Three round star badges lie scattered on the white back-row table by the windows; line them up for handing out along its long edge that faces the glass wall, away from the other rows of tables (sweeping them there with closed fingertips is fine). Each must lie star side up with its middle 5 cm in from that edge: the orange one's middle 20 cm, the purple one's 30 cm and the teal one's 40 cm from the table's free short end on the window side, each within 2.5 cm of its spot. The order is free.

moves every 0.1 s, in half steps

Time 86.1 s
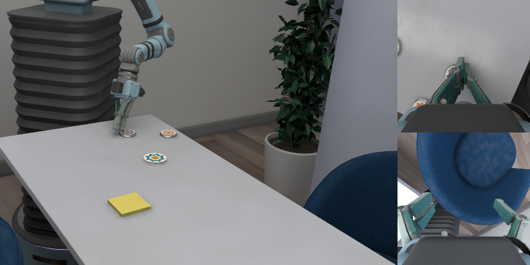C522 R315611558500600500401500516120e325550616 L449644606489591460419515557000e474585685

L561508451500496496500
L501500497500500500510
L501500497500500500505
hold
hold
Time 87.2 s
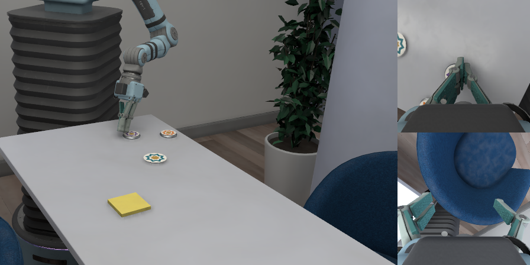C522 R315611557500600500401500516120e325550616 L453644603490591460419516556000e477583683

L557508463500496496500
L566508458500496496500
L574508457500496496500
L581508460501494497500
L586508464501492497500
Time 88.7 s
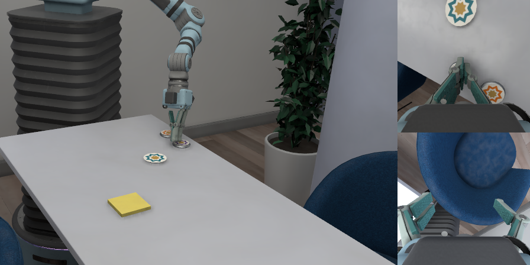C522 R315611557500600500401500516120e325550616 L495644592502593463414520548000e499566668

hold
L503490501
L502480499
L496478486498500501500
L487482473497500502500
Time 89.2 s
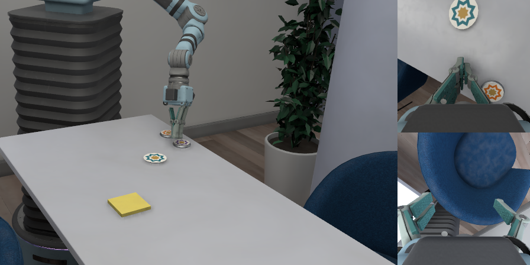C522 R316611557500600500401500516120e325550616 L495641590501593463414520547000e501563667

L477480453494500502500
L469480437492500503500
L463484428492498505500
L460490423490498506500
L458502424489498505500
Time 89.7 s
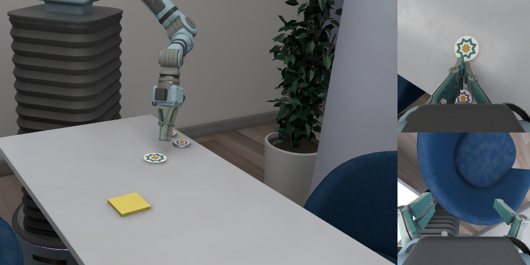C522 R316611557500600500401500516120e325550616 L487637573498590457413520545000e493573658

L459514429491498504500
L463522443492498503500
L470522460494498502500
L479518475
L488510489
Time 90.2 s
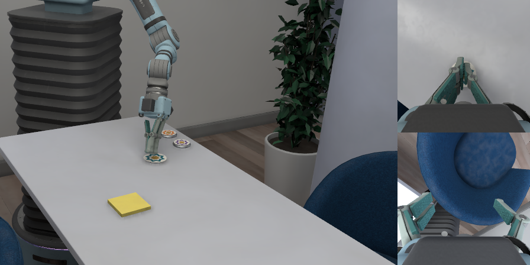C522 R316611557500600500401500516120e325550616 L479642561497588453412520543000e479581648

L496504498497500499500
hold
hold
hold
L500504500
L500512500
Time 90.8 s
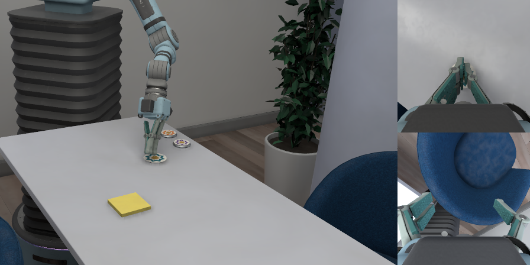C522 R316611557500600500401500516120e325550616 L479642561497588452412520543000e479582648

L498516501500498500500
L499514503
L504510502
L512510504
L529510508503498501500
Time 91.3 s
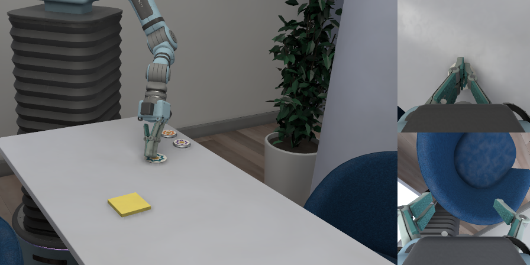C522 R315611557500600500401500516120e325550616 L479644561497587451412521542000e478582648

L546510513503496498500
L563510517503494498500
L580510520505494497500
L592510521505492497500
L602510525504490495500
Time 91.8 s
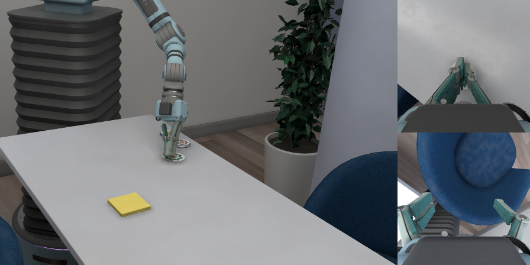C522 R315611557500600500401500516120e325550616 L495644565501589453410521539000e485577648

L599510524503490493500
L588510522501492494500
L566510517501494494500
L549510514501494494500
L531510508
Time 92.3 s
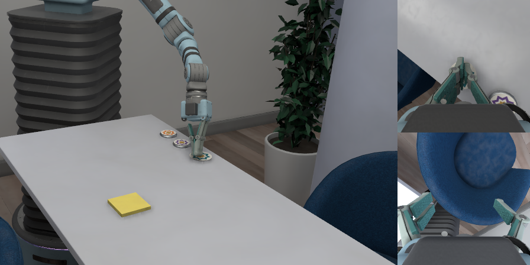C522 R315611557500600500401500516120e325550616 L513645570507589454409525533000e491572649

hold
hold
hold
L503492501
L503480501
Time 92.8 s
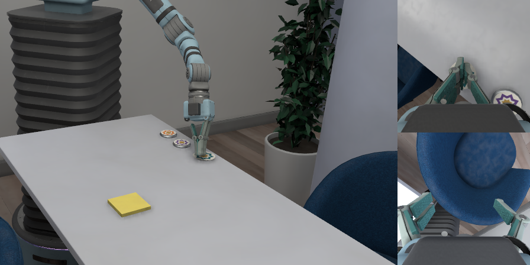C522 R315611557500600500401500516120e325550616 L515644570509589455409525533000e492571649

L502468499
L501466502
L498476501
hold
hold
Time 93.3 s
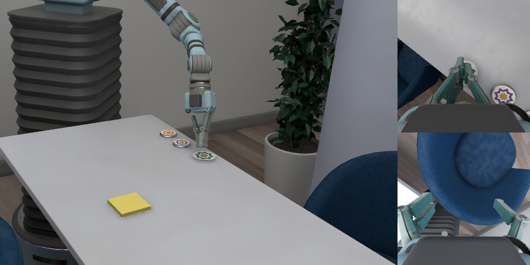C522 R316611557500600500401500516120e325550616 L515638570509589455409525532000e495568651

hold
L504482495500500500540
L506460491500500500540
L512436485498500501540
L514420481498500501540
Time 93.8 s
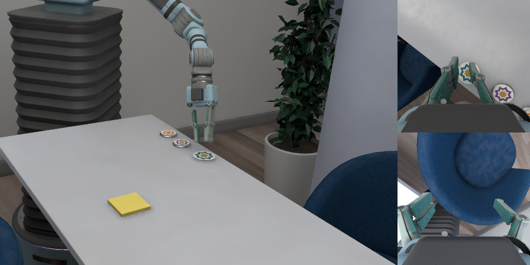C522 R316611557500600500401500516120e325550616 L517631568509589455409525532032e498564651

L513418480500500500540
L513424480500502500540
L509442485498502501540
L506462491498500501531
L502484496
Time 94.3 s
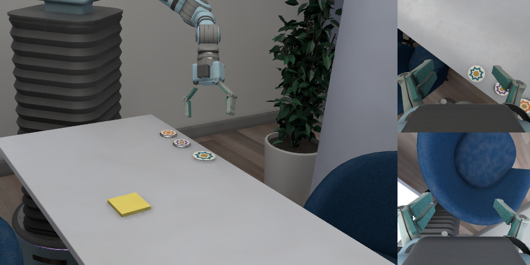C522 R316611557500600500401500516120e325550616 L519614564508588454409525533120e504554649

L502494499500500500500
hold
L500500500
hold
hold
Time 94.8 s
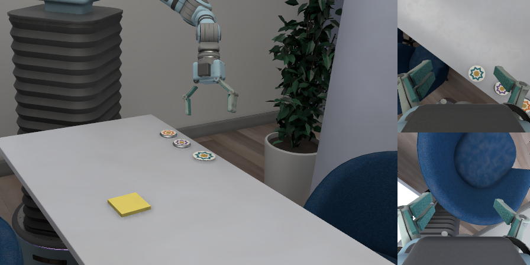C522 R316611557500600500401500516120e325550616 L520613564508589454409525533120e504554649

hold
hold
hold
hold
hold
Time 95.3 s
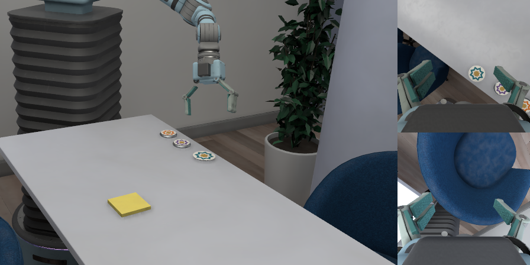C522 R316611557500600500401500516120e325550616 L520613564508588454409525533120e504554649

done
